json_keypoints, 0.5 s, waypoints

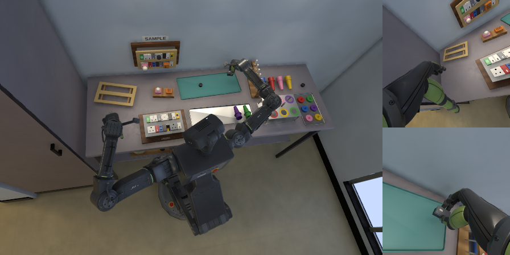R 532 -494 131, 1 -1 -100, 90 -43 1, 17, tips 14 31 124, 23 63 125, 6 63 125, -10 41 58, -21 40 53. L 302 357 305, 0 0 -100, -100 0 0, 96, tips 15 12 123, 21 -106 124, 4 -106 125, -13 -107 122, -28 -104 102. Base. Camera -248 322 1377, 35 -26 -90, -40 -91 11
{"right": {"points": [531.5, -492.9, 250.5, 515.4, -486.3, 130.4, 548.8, -502.4, 130.8], "thumb": [14.3, 30.9, 124.0], "index": [23.2, 62.6, 125.4], "middle": [5.6, 63.3, 124.6], "ring": [-9.6, 40.6, 58.2], "little": [-21.4, 40.1, 52.8]}, "left": {"points": [302.4, 356.7, 425.4, 244.2, 356.7, 305.5, 360.2, 356.7, 305.3], "thumb": [15.0, 12.0, 123.1], "index": [21.1, -105.7, 124.2], "middle": [4.0, -106.2, 125.3], "ring": [-12.6, -106.9, 121.5], "little": [-28.2, -104.4, 102.2]}, "base": [0.0, 0.0, 0.000]}

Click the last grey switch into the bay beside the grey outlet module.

{"right": {"points": [479.3, -357.0, 253.4, 468.9, -357.5, 133.4, 491.1, -357.8, 133.5], "thumb": [18.6, 61.9, 110.4], "index": [20.7, 44.5, 118.4], "middle": [5.2, 48.3, 117.7], "ring": [-10.6, 41.8, 56.8], "little": [-21.6, 41.7, 51.1]}, "left": {"points": [302.1, 356.4, 425.6, 244.0, 356.4, 305.7, 360.0, 356.4, 305.6]}, "base": [-0.1, 0.1, 0.000]}
